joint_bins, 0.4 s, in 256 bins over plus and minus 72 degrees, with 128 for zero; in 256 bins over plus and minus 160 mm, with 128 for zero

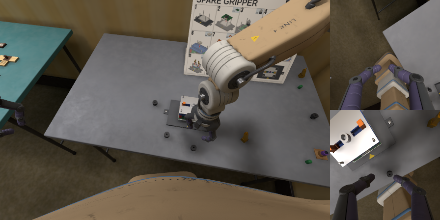R joints 101 9 -124 119 -57 -6 -26, 285 -138 103, 0 0 -100, -76 -65 0, 43, tips 0 -32 147, 0 28 147. L joints 128 65 -128 124 -79 11 -78, 302 402 216, -1 0 -100, 72 -69 0, 16, tips 0 17 146, 0 -16 146. Torso joints 519. Base. Head -5 60. Camera 86 -4 622, 50 -4 -87, -8 -100 0

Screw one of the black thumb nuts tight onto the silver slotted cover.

120 123 120 129 133 116 81 25 128 137 125 128 113 123 128 128 128 128 128 128 128 33 128 128 128 128 128 128 128 128 128 128 128 128
